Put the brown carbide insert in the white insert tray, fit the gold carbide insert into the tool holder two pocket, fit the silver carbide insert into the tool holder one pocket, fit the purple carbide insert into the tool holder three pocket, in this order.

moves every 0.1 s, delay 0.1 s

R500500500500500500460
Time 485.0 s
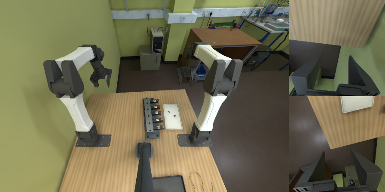C554 R574639372498600500400498501075 L428641371502600500400502499075

R491499497501499501460
R477498493504497503460
R460497483504495504475
R442496471505494505500
R432492466506493505500
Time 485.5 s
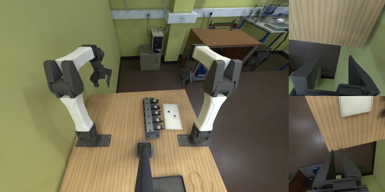C554 R569641369498600498400498497020 L428641371502600500400502499075

R430492465507494506500
R433499466506495506500
R435508467505496506500
R436516467504496506500
R436522466503495506500
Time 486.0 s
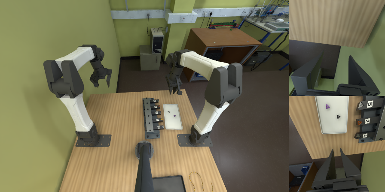C554 R546641354495600500402495483020 L428641371502600500400502499075

R441524467502494505500
R449524470500493503500
R462520477499495502500
R475515486499497501500
R487512492
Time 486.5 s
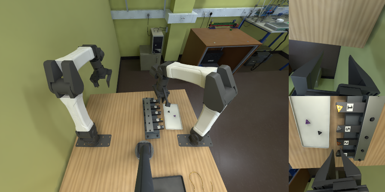C554 R528648341494600498405493470020 L428641371502600500400502499075

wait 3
R496508499
hold
hold
R497512501498504502500
R499516503498506503500
R500520502498507503500
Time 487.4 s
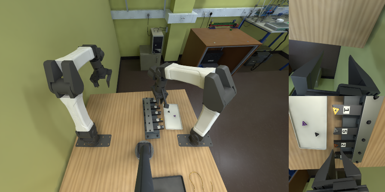C554 R526649340494600497405493470020 L428641371502600500400502499075

R500520500497507503500
R500516500
hold
R498509501
hold
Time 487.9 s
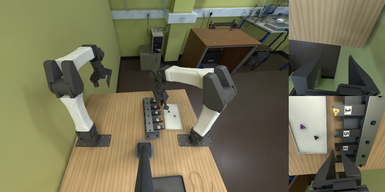C554 R528653339492600495404491474020 L428641371502600500400502499075

R498506501499503501500
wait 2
R495507502499502502500
R494508503499500502500
R497511502497500500500
R501513499496500497500
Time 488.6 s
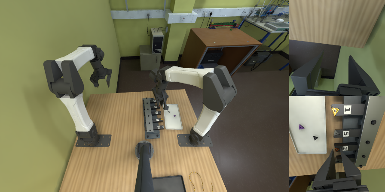C554 R527654339492600496404491475020 L428641371502600500400502499075

R502513499
hold
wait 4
R502509500497500498489
hold
R503509500
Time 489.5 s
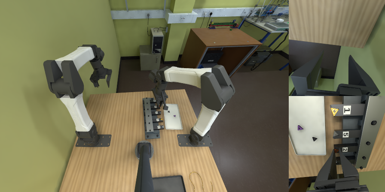C554 R527655339492599494404491475013 L428641371502600500400502499075

hold
hold
R503509500498500497496
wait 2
R502497501500500499500
R502485502501500500500
R502480501
R504475501502500500500
R511474506504498500500
R520476510506497500500
R527487514507496500500
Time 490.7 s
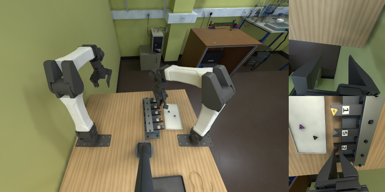C554 R527653339492599494404491475013 L428641371502600500400502499075

R530502516507496500500
R530517514507496500500
R529529511506496500500
R528531511505497500500
R525527514506499501500
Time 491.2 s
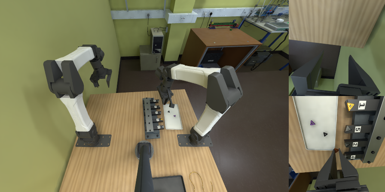C554 R537654342493600496404492474013 L428641371502600500400502499075

R519523512504500501500
R514522508502500499500
R508518503500499499500
R505515502
R504513501
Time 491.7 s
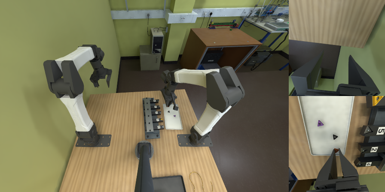C554 R543661343493600497404492475013 L428641371502600500400502499075

R504510501
hold
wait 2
R497508502499500502500
R492508502499500504500
R495509500497500502500
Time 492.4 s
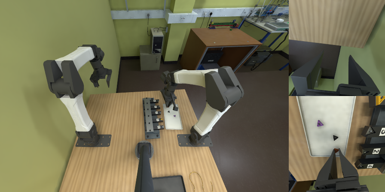C554 R543663343493600496404492475013 L428641371502600500400502499075

R500510497496500499500
R502509497496500498500
hold
hold
R500502500499500500510
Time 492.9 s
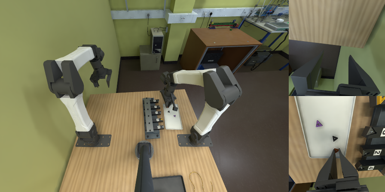C554 R543664342493600495404491475013 L428641371502600500400502499075

R499499502501500500508
R498498502
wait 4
R500488502
R499479498
R496474484499499499500
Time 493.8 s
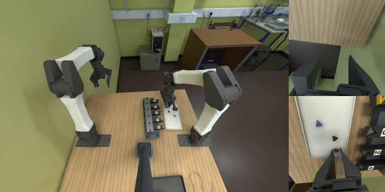C554 R543664342493600495404492474021 L428641371502600500400502499075

R492472467497498498500
R486468450497497498500
R483466440498496498500
R483472436499496497500
R483480440500496497500
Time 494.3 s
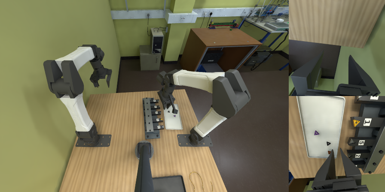C554 R537655332492600495406491467021 L428641371502600500400502499075

R481494451502496499500
R481506464503496500500
R488510477503497500500
R492509490
hold
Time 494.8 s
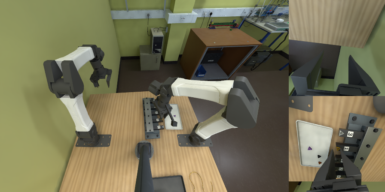C554 R530653315493600494410492457021 L428641371502600500400502499075

R496502504505501502500
hold
hold
hold
R492503501500500503500
R488506499498500504500
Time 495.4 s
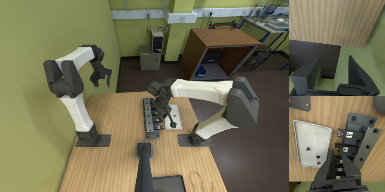C554 R530654315493600496410492458021 L428641371502600500400502499075

R492509498497500501500
R498511498496500497500
R500511497
hold
R500506498498500498500
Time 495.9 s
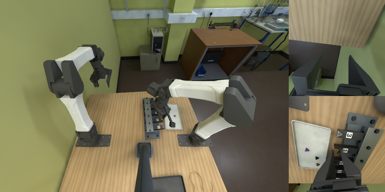C554 R529655315494600494410492458020 L428641371502600500400502499075

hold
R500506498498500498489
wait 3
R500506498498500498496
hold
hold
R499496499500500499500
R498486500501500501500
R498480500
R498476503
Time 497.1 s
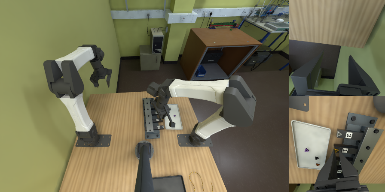C554 R529655315494600493410491458013 L428641371502600500400502499075

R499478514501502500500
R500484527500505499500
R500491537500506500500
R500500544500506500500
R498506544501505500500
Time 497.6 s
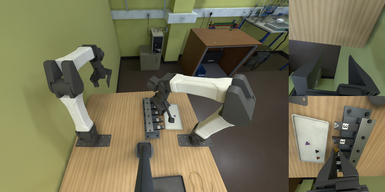C554 R527649321492600496408491462013 L428641371502600500400502499075

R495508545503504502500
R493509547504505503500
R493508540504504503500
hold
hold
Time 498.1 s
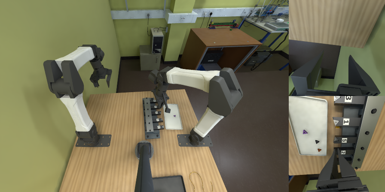C554 R527651335492600496405491471007 L428641371502600500400502499075

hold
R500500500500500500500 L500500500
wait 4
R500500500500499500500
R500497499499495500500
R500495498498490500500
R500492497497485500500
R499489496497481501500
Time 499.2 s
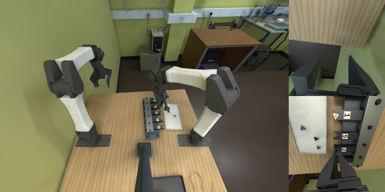C554 R527652337491600496405491469007 L428641371502600500400502499075

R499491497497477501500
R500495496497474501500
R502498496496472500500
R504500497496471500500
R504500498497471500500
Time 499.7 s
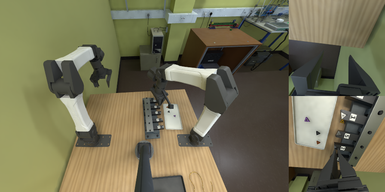C554 R527649337491599495415490448007 L428641371502600500400502499075

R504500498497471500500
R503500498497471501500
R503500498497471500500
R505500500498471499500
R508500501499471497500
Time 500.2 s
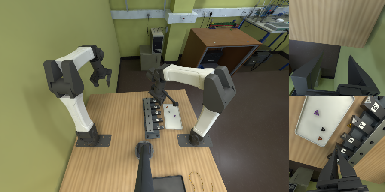C554 R529649338493599492433489426007 L428641371502600500400502499075

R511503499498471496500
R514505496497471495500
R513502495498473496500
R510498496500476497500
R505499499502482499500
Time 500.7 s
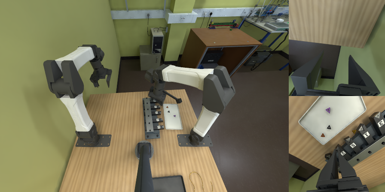C554 R531650338496600491457490410007 L428641371502600500400502499075

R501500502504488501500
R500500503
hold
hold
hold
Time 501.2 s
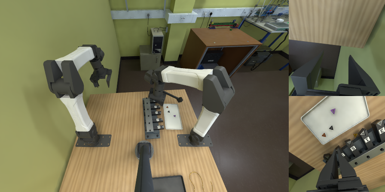C554 R531650338497600491466490406007 L428641371502600500400502499075

hold
R496500501502501504540
R494501500501506507540
R491501498499510510540
R489500497498513512540
R488498497498515514500
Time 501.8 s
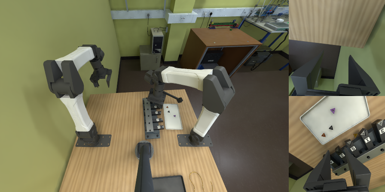C554 R531651338495599490465489407051 L428641371502600500400502499075

R488497497498516515500
R488497496498516515500
R488496495498516516500
R487497494498518517500
R487497493497520519500
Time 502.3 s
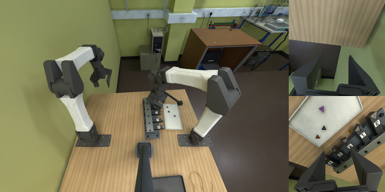C554 R529651336482598488453481414075 L428641371502600500400502499075

R488497493496522520500
R487497493496523521500
R486496494496524522500
R485495493496524522500
R485494494496524522500
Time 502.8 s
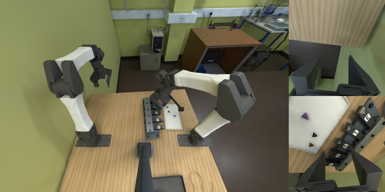C554 R529652332463592489439467428075 L428641371502600500400502499075

R485494495496524522500
R485494495495523522500
R485495495495523522500
R486495495495523522500
R488495495495523521500
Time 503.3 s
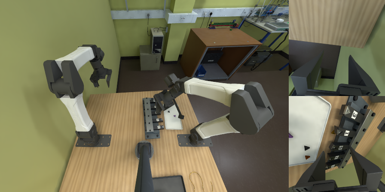C554 R527653327443582495431449448075 L428641371502600500400502499075

R490495495496521519500
R492496495497518516500
R494497497
R496498499499508508500
R497498501
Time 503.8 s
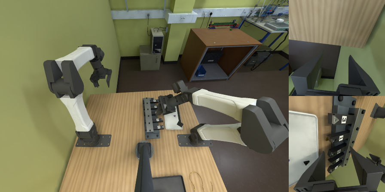C554 R526654323431572504431436466075 L428641371502600500400502499075

hold
hold
hold
hold
R496507502501501501500
R494516502501501500500
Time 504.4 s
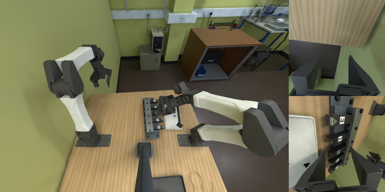C554 R525654323429570506432434469075 L428641371502600500400502499075

R495519500500501499500
R499519498498501498500
R506511495499499499500
R513502494499498501500
R518500494500497502500
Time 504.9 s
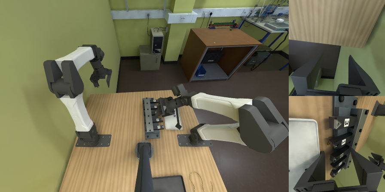C554 R525658322430571505431434470075 L428641371502600500400502499075

R521498493
R518494497501497502500
R514491501503497502500
R509490504503498502500
R505490505503499502500
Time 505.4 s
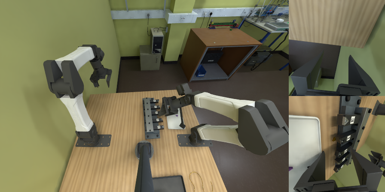C554 R530657323428569506432433469075 L428641371502600500400502499075

hold
R500491504
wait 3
R493495503502503503500
R487497502503507504500
R479496497504510507500
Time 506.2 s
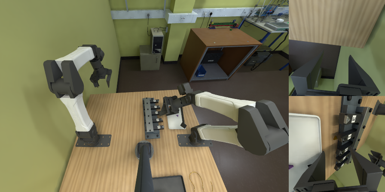C554 R532657324428569507433433468075 L428641371502600500400502499075

R475496492504511509500
R476496489503511509500
R479495491503509508500
R485496495
R491498498502505503500
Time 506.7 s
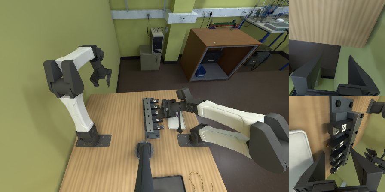C554 R525656318423563513437429470075 L428641371502600500400502499075

R496500500
hold
hold
R499502501501501500500
hold
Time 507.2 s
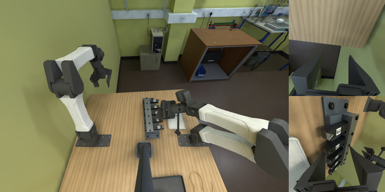C554 R523655317422561516437427472075 L428641371502600500400502499075

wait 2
R493500499499497505500
R488500497497493508500
R487502496496493508500
R490503496496494506500
hold
R496499498
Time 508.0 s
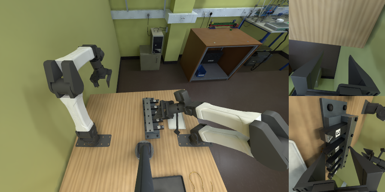C554 R521656317420559510441424472075 L428641371502600500400502499075

hold
hold
R498500498
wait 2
R498503499499499501500
R499506500498500500500
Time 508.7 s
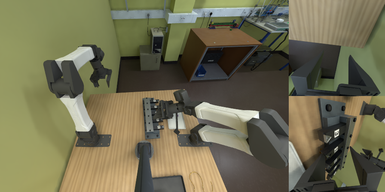C554 R520656317419558509443423472075 L428641371502600500400502499075

R505510499498502495500
R512512498498505491500
R518514497498508487500
R522515497499510485500
R523514497499510484500
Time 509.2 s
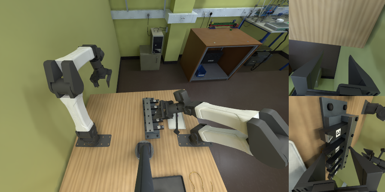C554 R521657317421560511440425472075 L428641371502600500400502499075

R522514496498510485500
R521514496498509486500
R519513495498507488500
R515511494
R513509493497504492500
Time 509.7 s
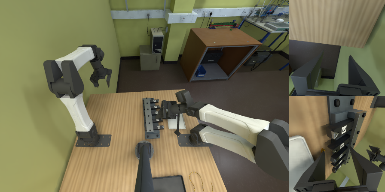C554 R526658319428566520431432475075 L428641371502600500400502499075

R511504492498503495500
R509499491500502497500
R507496492501502498500
R505496494502501499500
R504499495
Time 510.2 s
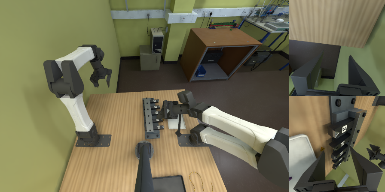C554 R527656318429566524430434474075 L428641371502600500400502499075

R504502495499501498500
hold
hold
hold
hold
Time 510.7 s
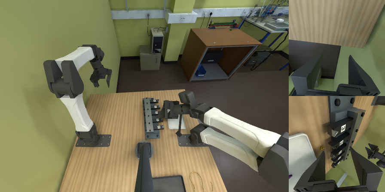C554 R528655318429565526430434473075 L428641371502600500400502499075

R512499499496504494460
R520493502495507491460
R523492505492510488460
R520490507492511488480
R517495505491511488500
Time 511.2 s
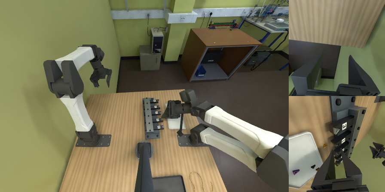C554 R531653319434570527425437481021 L428641371502600500400502499075

R516503501488511488500
R513505499486513486500
R509503499486514485500
R506501500486515484500
R504501500487516483500
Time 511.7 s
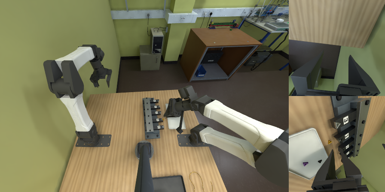C554 R534653320446581524416446495021 L428641371502600500400502499075

R504503500486517483500
R504505499486518482500
R505506499486518482500
R505506499486518482500
R505506499487517482500
